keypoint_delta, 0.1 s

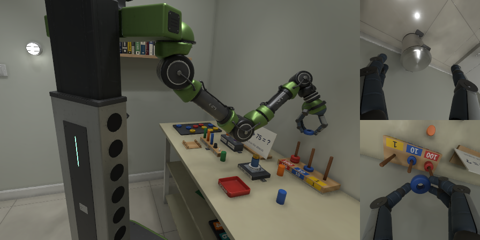R 616 284 842, 15 98 11, -64 1 77, 33, tips 0 -25 145, 12 26 147, -12 24 146. L -543 648 1429, -30 95 -1, -67 -21 -71, 126, tips 0 75 145, 12 -74 147, -12 -74 147. Base. Camera 1292, 2 30 95, 100 -5 0

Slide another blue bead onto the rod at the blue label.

R530498482475504504495502483t500510497i500490497m500491497 B500500500
